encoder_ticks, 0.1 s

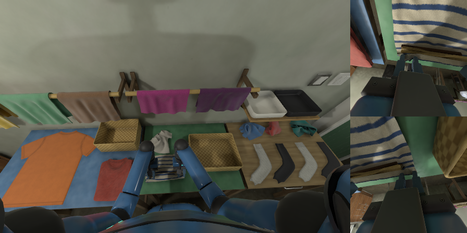R joints -26 3 88 10 -111 28, 336 -53 833, -37 0 -93, -1 -100 1, 22. L joints -15 -1 93 6 -113 16, 336 127 833, -37 0 -93, 0 -100 0, 22. Torso joints 765. Base. Head -3 52. Camera 106 -4 1684, 62 -3 -78, -5 -100 0
1756,2085,3053,2160,782,2367,22,1880,2039,3104,2114,759,2229,22,765,0,0,2048,2014,2635

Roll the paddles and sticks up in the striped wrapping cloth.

1756,2085,3052,2160,782,2367,22,1880,2039,3104,2114,759,2229,22,765,0,0,2048,2013,2635
